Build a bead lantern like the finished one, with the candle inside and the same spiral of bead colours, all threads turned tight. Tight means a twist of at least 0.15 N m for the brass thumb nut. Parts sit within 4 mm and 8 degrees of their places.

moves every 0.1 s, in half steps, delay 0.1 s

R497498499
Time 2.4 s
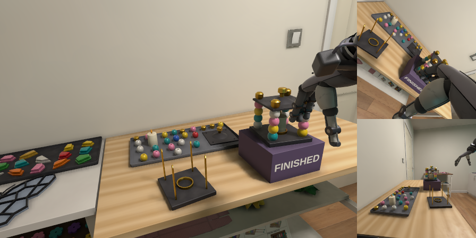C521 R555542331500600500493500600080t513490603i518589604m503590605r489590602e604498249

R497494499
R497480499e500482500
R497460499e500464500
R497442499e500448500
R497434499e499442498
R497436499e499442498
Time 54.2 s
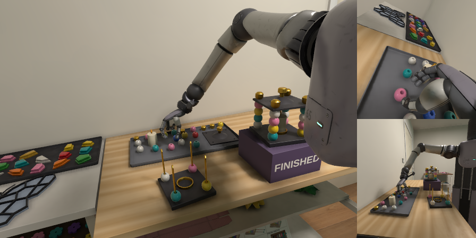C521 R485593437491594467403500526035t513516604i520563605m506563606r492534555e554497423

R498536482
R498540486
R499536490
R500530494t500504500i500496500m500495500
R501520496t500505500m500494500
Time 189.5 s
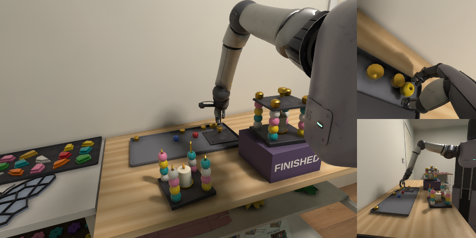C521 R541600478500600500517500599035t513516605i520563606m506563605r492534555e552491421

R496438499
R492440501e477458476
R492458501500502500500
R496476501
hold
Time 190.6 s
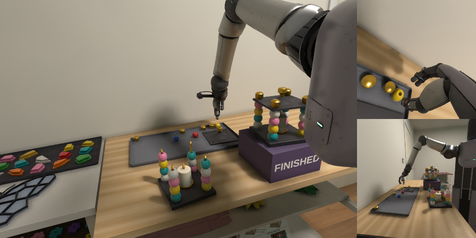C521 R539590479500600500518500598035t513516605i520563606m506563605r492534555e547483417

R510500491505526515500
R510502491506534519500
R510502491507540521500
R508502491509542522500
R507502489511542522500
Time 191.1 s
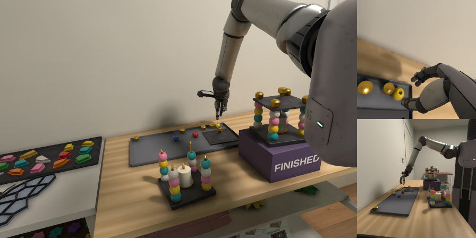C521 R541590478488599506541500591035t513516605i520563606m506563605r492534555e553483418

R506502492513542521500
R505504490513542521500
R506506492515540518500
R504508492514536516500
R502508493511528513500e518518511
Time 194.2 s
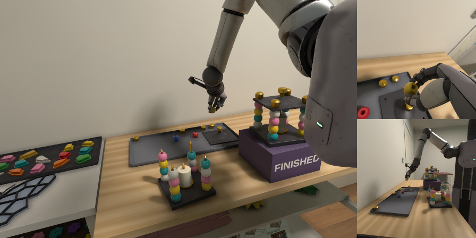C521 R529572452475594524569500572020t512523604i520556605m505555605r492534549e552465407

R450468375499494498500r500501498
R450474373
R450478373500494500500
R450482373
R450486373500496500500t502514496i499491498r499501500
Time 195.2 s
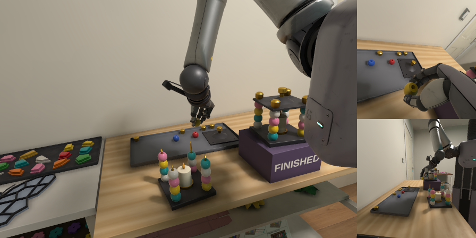C521 R508566402474594523565499576020t512523604i520556606m505555604r491535547e533460388

R469522420
R481518449
Rt502509498i498493498m500498499r500501499
hold
hold
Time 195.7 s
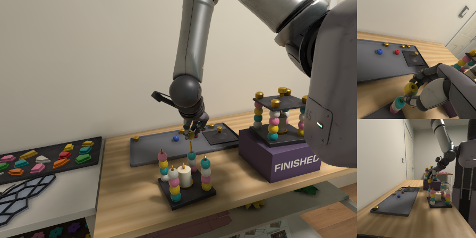C521 R504570391474594522565500576021t512522604i520556606m505556604r491536547e526464384

R501500497
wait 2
R499504498
R499512498
R499520498
R499526498
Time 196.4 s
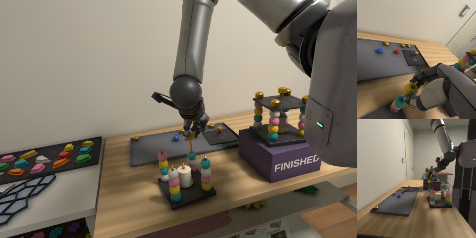C521 R504571391474594522565500576021t513522604i519556606m505556604r491536546e524465383

R499534498
R501542497
R501544497
R501540497t501507499i500495499m500498500
R501528497t500502500i500498500m500499500
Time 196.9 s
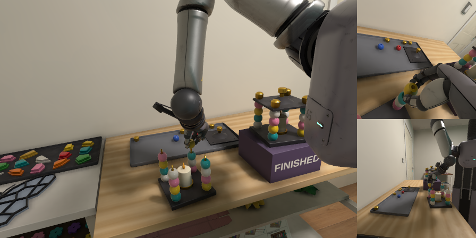C521 R504579391474594522565500576021t512522604i520556606m505556604r491536546e518471383

Rt500499500i500501500m500501500
Rt500498500i499502500m500502500
R500500500t500497500i499503500m500504500
Rt500496500i500504500m500505500
Rt500495499i500505499r500499504
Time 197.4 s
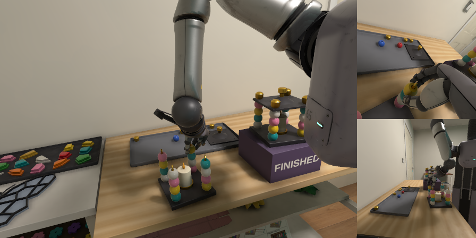C521 R504581391474594522565500576027t512519605i519559606m505559605r491536546e517473382

Rm500503500r501497505
Rt500498500r501498506
R501484497r500499505
R501460497i501500500r500500504
R503428503500498500500t501501500
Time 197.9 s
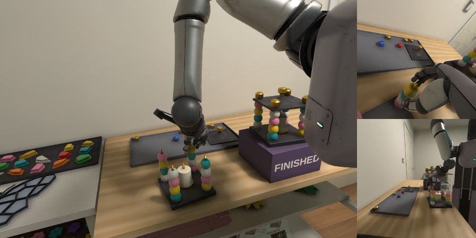C521 R504580391474594522565500576035t512515604i519563605m505562605r492534553e518471383

R511400515499496498500
R520390540499492496500i500499500
R527398569496488493500
R533422594492482490500
R539448611491478486500
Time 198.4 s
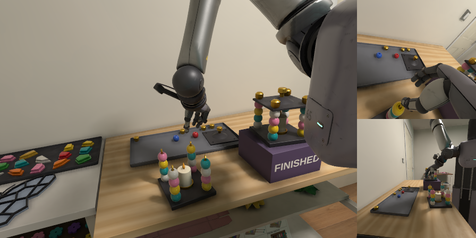C521 R507561399475595519561500579034t513516604i520562605m505562605r492534555e540457390

R547472617491474484500
R558490618492472484500e596490529
R567506613492470484500e561482499
R578518607492470482500e520478472
R578528607494470481500e480482466
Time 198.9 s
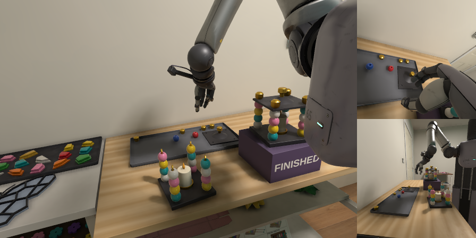C521 R518558422482598508545501589034t513516604i520562605m505562605r492534555e558453395

R571538607496470480500e448498477
R563550608496470480500e428522499
R555562604496472482500e437544531
R550576595497476484500
R544592582498480486500
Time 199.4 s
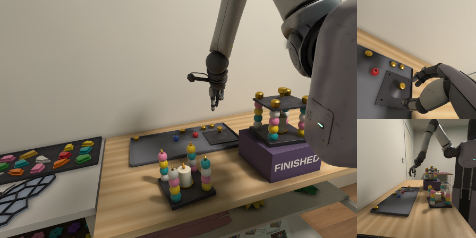C521 R531566442493600502527500596034t513516604i520562605m505562605r492534555e549455393

R535596562499484490500i500501500
R524590541
R513566519
hold
R502514499
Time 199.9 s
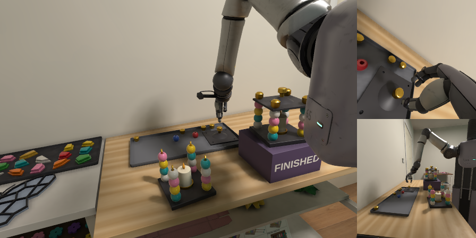C521 R538585454500600500517500599034t513516604i520563605m505562605r492534555e549472411

hold
hold
hold
R497518499
R496538499499500498500i500499500
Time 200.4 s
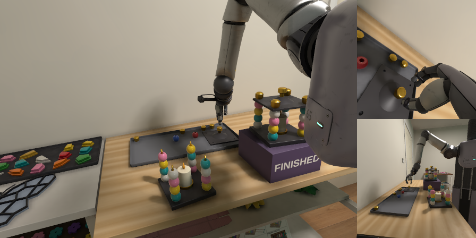C521 R538587454500600500517500599034t513516604i520563605m505562605r492534555e550473412

R496548499
R498544501t500504500i500497500m500497500
R499530498t500511500i500489500m500489500
Rt500507499i500498500m500498500
R501504497t500501500i500499500m500499500
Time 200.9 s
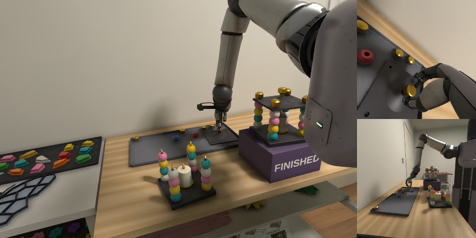C521 R537595455501600500517500599020t513523604i520556605m505556605r492534555e549480416

Rt500499500i500497500m500498500
Rt501511497i499492498m500493498r500500499
Rt502523492i498487497m500488496r500500497
R499498498t500499500i500501500m500501500r500500501
R499492498t500509498i499495499m500496499r500500501e506496500
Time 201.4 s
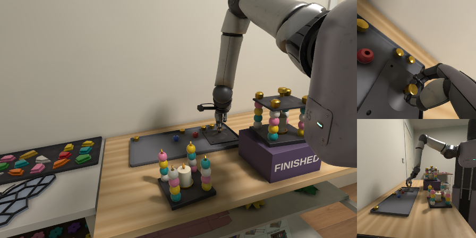C521 R537595455500600500517500599017t513525604i520554605m505554604r492534553e549480416

R499470496t502520493i499489497m499490496r500500499
R497442492t503528488i498485495m499486494
R491410478
R480390458500498500500t503527488i497485495m500486494r500500498
R467386433500496500500r500500498
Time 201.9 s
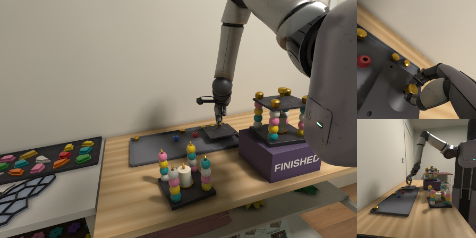C521 R536583452500600500517500599015t513526604i520554605m504554605r492534552e548469408

R457396413500494500500r500500498e477410394
R449414397500492500500i498485494r500500498
R444430388500490500500
R435442387500490500500t502525489r500500498
R425452388500488500500
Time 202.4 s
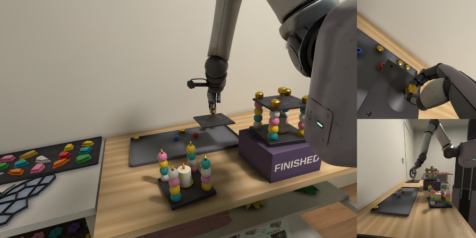C521 R525566433500600500511500599015t513526604i519553605m505554605r492534550e543453386

R417462389500488500500t502525490i498486495r500501498e475474405
R414470387499488498500
R419476383497490499500
R428482377498490501500t503524490i499487495m500487494r500501499
R440486368498490501500
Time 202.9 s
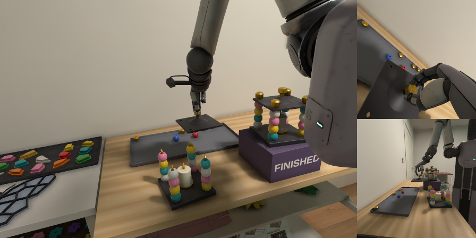C521 R508559410500600500503500600015t512526604i520553605m505554605r492535547e539449369

R450490363500490500500t503523491i498488496m499488495r500501499
R459496362500492500500
R464504365500494500500e481506447
R469514386498496501500e472514453
R471520413
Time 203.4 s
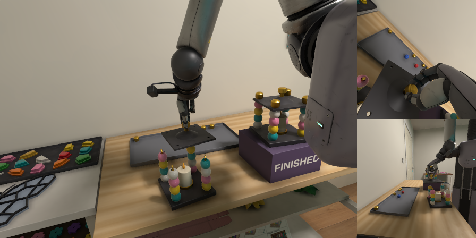C521 R500559385500600501498499600015t513526604i520553605m504554605r492536547e537449361

R480518446
hold
hold
hold
hold
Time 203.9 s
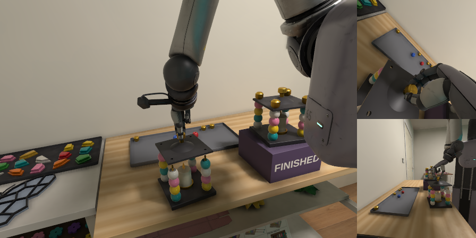C521 R497562376500600500498500600015t513526604i520553605m504554605r492536547e532452356

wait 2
R499500498503500501500
R499502496505498503500t502522492
R499506496
R501508496
R501510497
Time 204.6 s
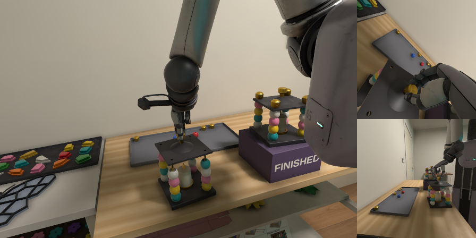C521 R496562376499600502497498600015t513525604i520553605m504553605r492536547e531452354

R501512497m501489495
R499512498t501522492i499489496
R499512498t501521492
R499510498m500490495
R502514499
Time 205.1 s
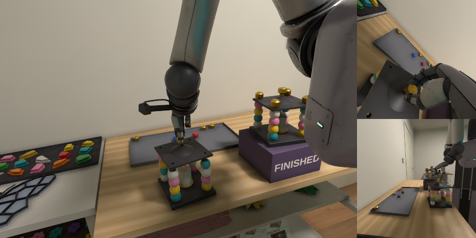C521 R496565376499600502497498600015t512525604i521553605m505554605r492536547e529454353

R500498500t502523491m499488495
hold
hold
hold
hold
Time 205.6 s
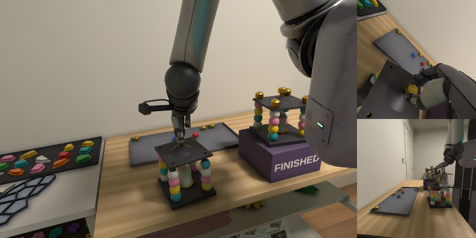C521 R496565376499600502497498600015t512525604i521553605m504554605r492536547e530454353

hold
R501490497t503524490i497487495
R501484497m500487494
R501484497t503525489
hold
hold
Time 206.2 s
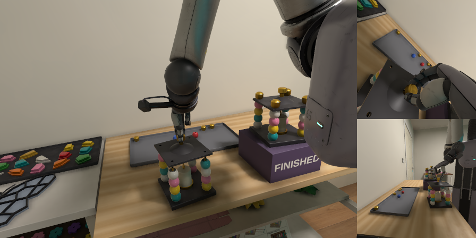C521 R497563376499600502497498600015t512526604i520553605m504554605r492536547e531452354

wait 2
R500498500500502500500
R500500500501506497500
R500504500
R499508498
R499510498499502498500
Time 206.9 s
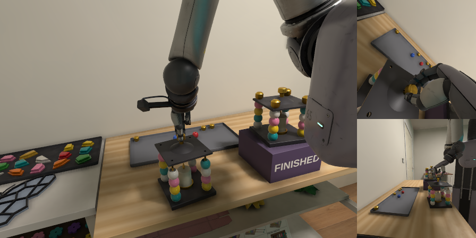C521 R497563376500600502499498600015t512526604i520553605m504554605r492536547e530453354

R499510498
R501512497
R501512497
R501512497
R499510498
